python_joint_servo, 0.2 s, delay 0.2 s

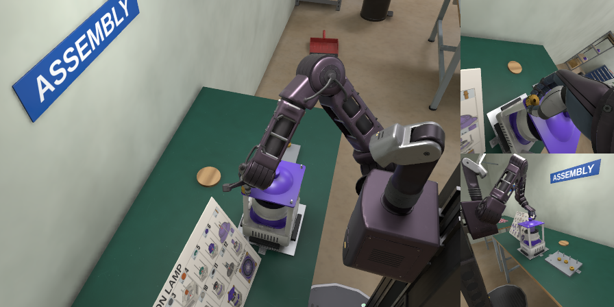R joints 144 6 -133 119 111 -75 147, 410 -67 255, 0 1 -100, 46 -89 -1, 18, tips 12 23 105, 20 54 105, 5 52 105, -9 35 48, -18 34 43. Torso joints 647. Base. Camera 220 554 1124, 24 -63 -74, -95 -31 -3
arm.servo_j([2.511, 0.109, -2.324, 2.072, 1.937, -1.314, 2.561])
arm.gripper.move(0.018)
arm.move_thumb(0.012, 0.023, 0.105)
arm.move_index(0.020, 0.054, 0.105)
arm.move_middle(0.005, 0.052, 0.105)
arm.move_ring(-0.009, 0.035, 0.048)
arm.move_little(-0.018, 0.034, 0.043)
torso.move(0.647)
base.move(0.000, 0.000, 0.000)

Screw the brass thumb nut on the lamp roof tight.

arm.servo_j([2.535, 0.064, -2.363, 2.042, 1.998, -1.294, 2.562])
arm.gripper.move(0.024)
arm.move_thumb(0.012, 0.019, 0.105)
arm.move_index(0.020, 0.058, 0.105)
arm.move_middle(0.005, 0.056, 0.105)
arm.move_ring(-0.008, 0.035, 0.049)
arm.move_little(-0.018, 0.034, 0.044)
